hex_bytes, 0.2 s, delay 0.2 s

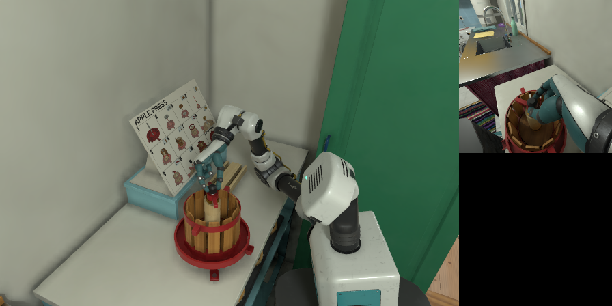R -28 634 793, 22 78 -58, -93 0 -36, 8, tips 15 32 124, 16 65 125, 6 45 63, -10 41 57, -20 38 55. Base. Camera 1727, 2 55 84, 100 -3 0

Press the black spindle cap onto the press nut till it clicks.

7E37FE821800800800FFF800800800800800800800800800800800800800800800800800800
